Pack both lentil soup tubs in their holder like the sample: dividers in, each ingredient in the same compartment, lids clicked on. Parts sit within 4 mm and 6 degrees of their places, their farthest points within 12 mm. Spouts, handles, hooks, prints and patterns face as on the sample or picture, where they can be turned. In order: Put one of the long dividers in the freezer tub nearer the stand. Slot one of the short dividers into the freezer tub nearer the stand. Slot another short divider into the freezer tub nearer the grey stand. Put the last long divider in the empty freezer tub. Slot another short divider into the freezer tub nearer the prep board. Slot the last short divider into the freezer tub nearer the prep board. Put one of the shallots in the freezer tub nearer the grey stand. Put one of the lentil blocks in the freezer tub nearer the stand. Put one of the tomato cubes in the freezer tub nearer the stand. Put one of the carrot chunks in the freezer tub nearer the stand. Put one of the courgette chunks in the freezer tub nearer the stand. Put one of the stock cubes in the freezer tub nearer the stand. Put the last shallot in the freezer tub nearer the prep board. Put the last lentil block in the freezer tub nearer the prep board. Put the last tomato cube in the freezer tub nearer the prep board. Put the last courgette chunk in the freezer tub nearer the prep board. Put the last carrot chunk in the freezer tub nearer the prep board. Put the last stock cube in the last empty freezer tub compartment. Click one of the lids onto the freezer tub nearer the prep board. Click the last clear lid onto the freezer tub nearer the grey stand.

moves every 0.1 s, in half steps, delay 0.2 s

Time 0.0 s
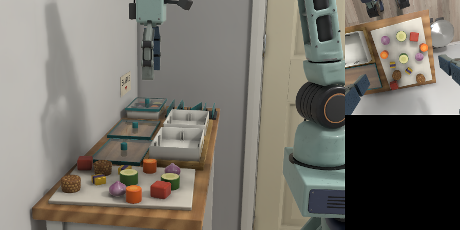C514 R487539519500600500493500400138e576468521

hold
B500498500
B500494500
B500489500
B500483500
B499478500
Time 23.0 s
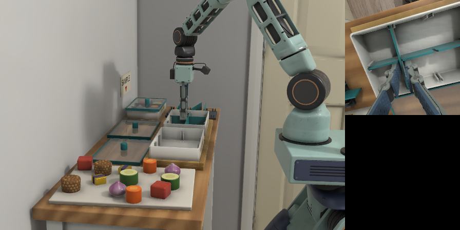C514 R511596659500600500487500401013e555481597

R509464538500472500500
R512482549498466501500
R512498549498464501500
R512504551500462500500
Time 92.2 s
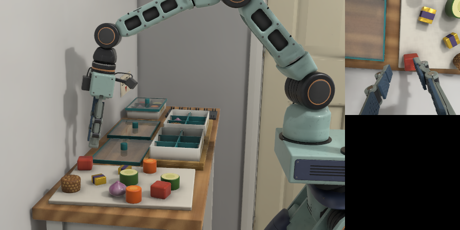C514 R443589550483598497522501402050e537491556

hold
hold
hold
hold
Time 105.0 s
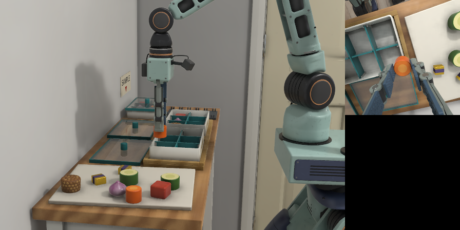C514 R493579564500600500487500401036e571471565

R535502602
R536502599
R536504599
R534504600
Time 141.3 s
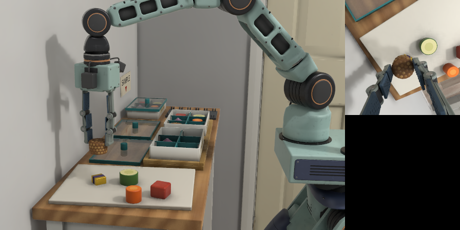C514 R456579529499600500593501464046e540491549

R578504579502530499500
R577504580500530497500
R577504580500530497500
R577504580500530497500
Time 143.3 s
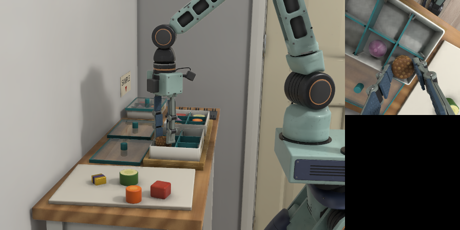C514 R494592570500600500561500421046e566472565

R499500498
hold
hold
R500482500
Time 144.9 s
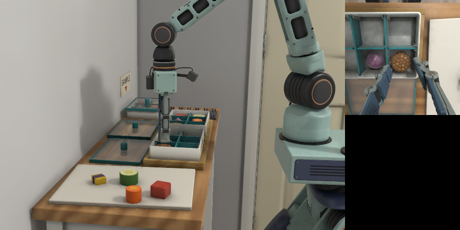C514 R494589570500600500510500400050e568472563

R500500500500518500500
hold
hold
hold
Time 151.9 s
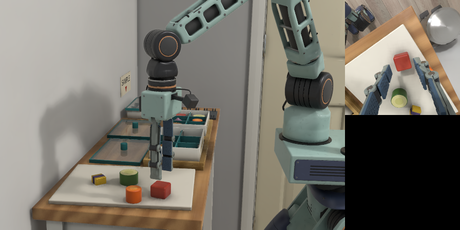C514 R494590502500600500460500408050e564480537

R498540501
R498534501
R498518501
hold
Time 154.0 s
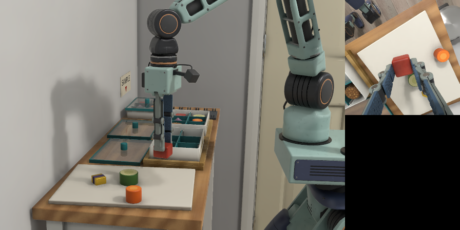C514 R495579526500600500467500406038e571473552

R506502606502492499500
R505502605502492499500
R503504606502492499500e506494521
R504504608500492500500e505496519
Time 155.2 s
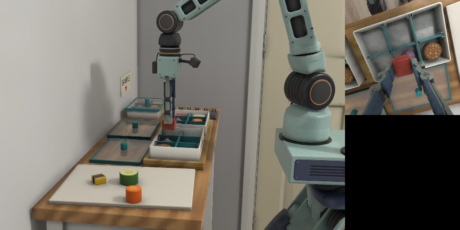C514 R498581593500600499484499401038e571470568

R502508519501498502500
hold
hold
hold
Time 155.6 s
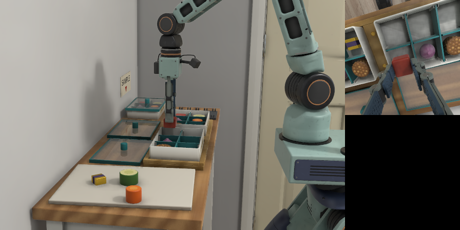C514 R498584604500600500487500401038e568471570

R499514498
R497528500
R498536501
R501540502
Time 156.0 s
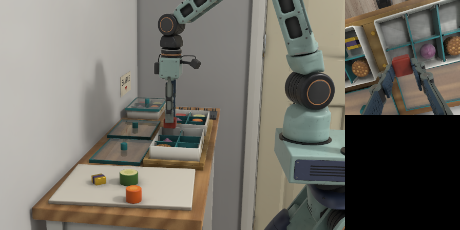C514 R498585604500600500487500401038e567472570

R500536500
R500530500500500500510
R502516499500500500503
R502506499
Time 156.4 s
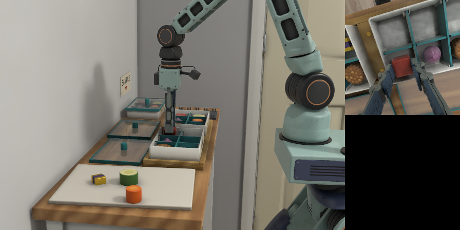C514 R498594604500600500487500401038e561474570

hold
R500504500
hold
hold
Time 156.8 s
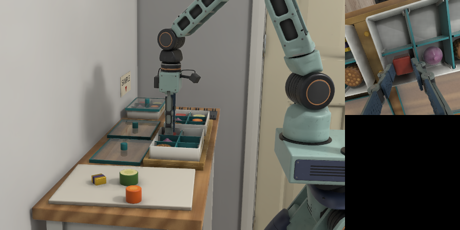C514 R498595604500600500487500401040e561474570

hold
hold
R500478500
R498452494500498500518
R489448463500490500500
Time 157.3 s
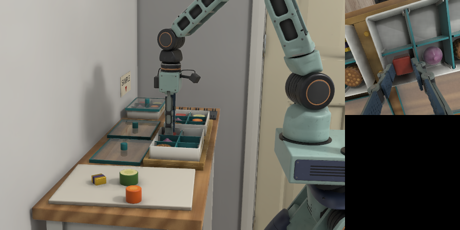C514 R498594604500600500487500401040e561474570

R478462429502480499500
R469482408502474499500
R468498399499472498500e491504469
R466506397499472498500
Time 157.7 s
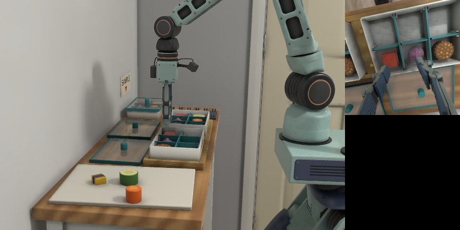C514 R494585591500600501500501400059e567472567

R466506397500472500500
R466504397498470501500
R468506396498470501500
R466506397498472501500
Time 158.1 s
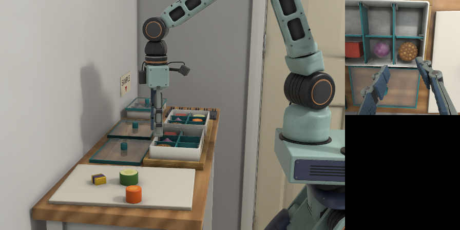C514 R488586571500600501519501402059e564473562

R466506397498472501500
R468506399498472501500
R468506396499470498500
R468506399500472500500
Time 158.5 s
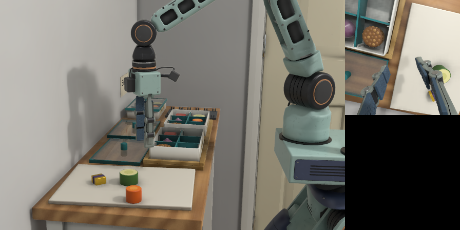C514 R479587545500600501543501410059e558478553

R469510408498474501500e473530458
R478512431498480501500
R487514460498488501500
R494508482
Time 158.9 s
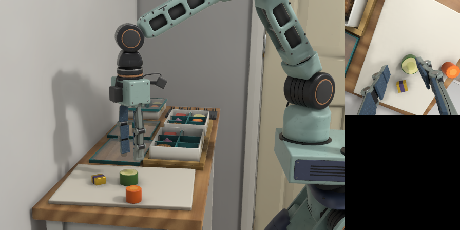C514 R473589527500600501559501419059e552483546

hold
R500500500
hold
hold
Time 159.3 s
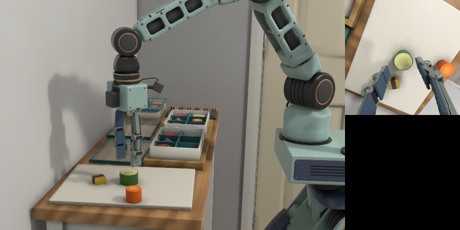C514 R472590523500600501561500421059e550485543

hold
R502518499
R502536496
R500540497
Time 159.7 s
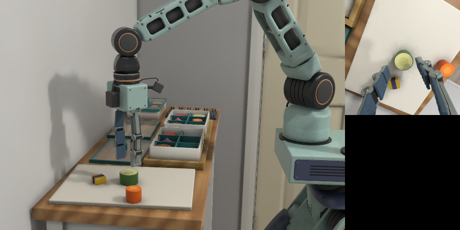C514 R472591523500600500561500421059e550485544

R500534500
R500520500
hold
hold
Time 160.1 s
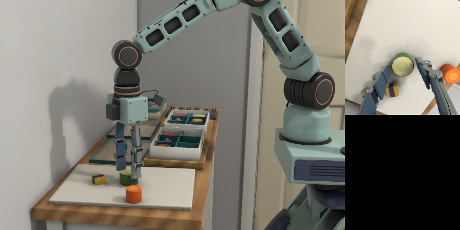C514 R472599523500600500561500421059e548487542

R501500502500500500484
hold
hold
hold
hold
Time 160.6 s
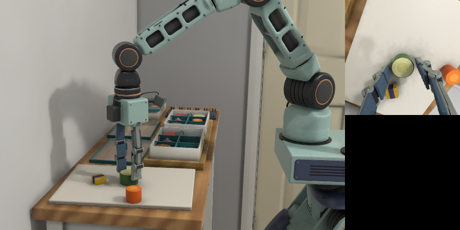C514 R473599523500600500561500421053e548488542

R500500500500500500495
hold
hold
R499472498
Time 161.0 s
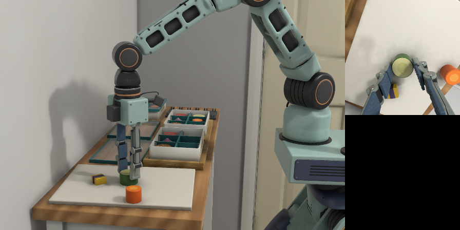C514 R473599523500600500561500421045e548488542

R501440502500500500507
R509418515
R517416532
R532442561
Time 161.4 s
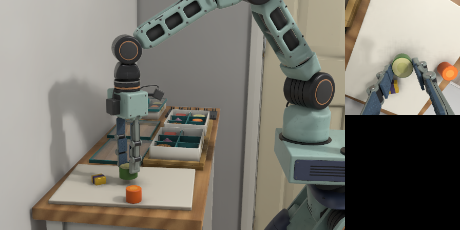C514 R473593523500600500561500421044e550486543

R545474584
R551494592
R552502594
R550504595
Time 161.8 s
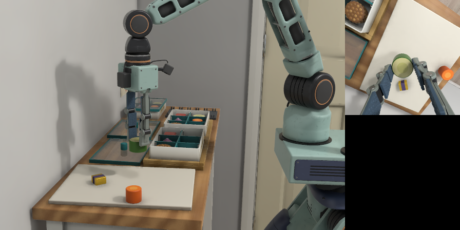C514 R479580535499600500561500421044e560477552

R550502595
R552502594
R552504594
R550504595
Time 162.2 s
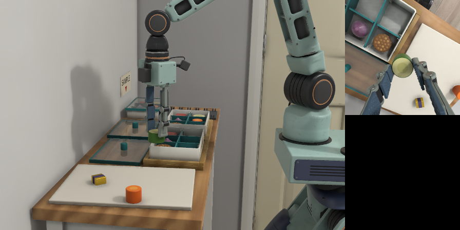C514 R491580556499600500561500421044e570471562

R549502593
R552502594
R552504594
R548504592
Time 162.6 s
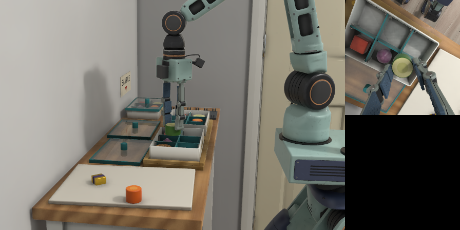C514 R502581577500600500561500421044e579468569

R546506586
R536510563
R520512535
R507510515
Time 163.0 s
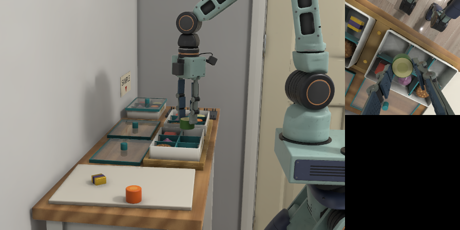C514 R513582597500600500561500421044e585467574

hold
hold
hold
hold
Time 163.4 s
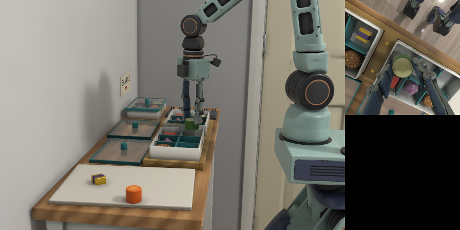C514 R516584602500600500561500421044e585467574

R500510500
R502522499
R502530499
R500534500
R501532502
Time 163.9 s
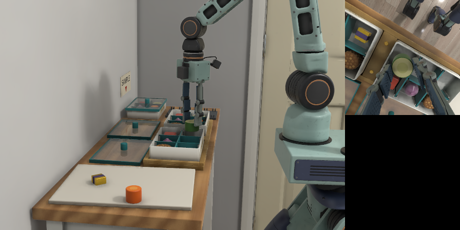C514 R516587602500600500561500421044e583467574

R500524500500500500510
R500512500500500500505
hold
hold
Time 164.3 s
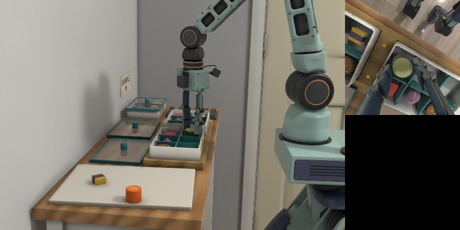C514 R516593602500600500561500421046e578468574

hold
hold
R501482502
R498462494500502500500
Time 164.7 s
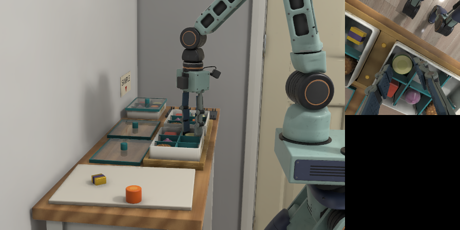C514 R516594602500600500561500421049e578468574

R488454464500508500500
R475464428500514500500
R467482404500520500500
R464496397500522500500
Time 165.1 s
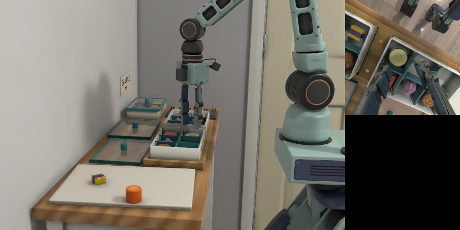C514 R514586597500600500558500418049e583468574

R464504394500522500500
R464506394500522500500
R463504392498524501500e468508462
R464504394497524500500e466510458
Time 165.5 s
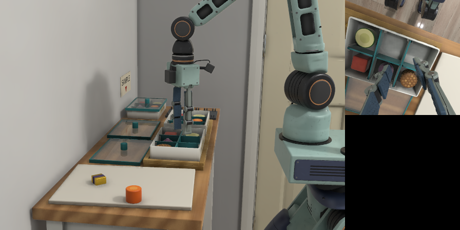C514 R506585574500600501544501410049e581468570

R464504394498522501500
R464506397498522501500
R464506397498522501500
R462504395498522501500
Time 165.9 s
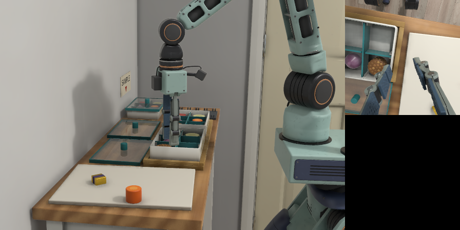C514 R498586550500600501527501404049e573470561

R464504394498522501500
R463504392498522501500
R462504395500522500500
R464506397500522500500
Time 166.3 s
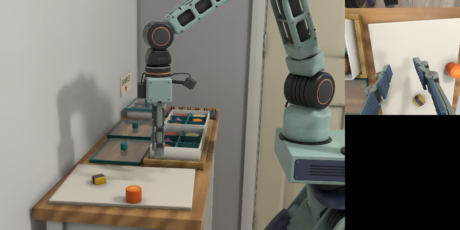C514 R490587527500600501510501401049e565475551

R465506398498522501500e471542439
R467508404498520501500
R475512428498516501500
R484514457498510501500
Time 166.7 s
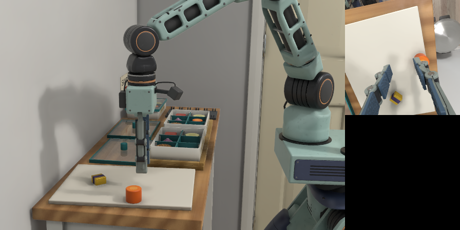C514 R482588504501600501493501400049e557484537

R494508482
hold
hold
hold
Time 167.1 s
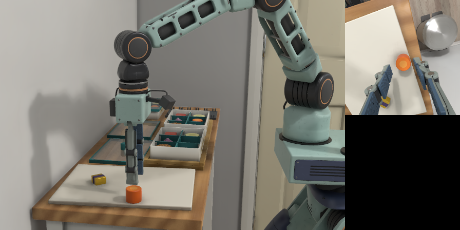C514 R479590495500600501487501401049e553490531

hold
R497516500
R496532501
R496538501
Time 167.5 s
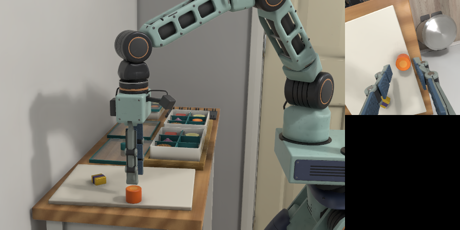C514 R479591496500600500487500401049e553490531

R498532501
R500520500
hold
hold
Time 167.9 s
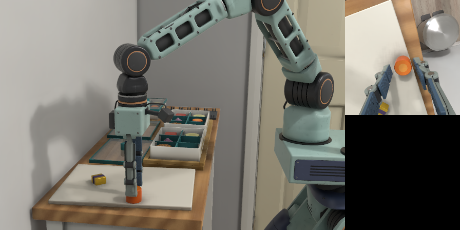C514 R478598496500600501487501401049e551492529

R500498500500500500483
hold
hold
hold
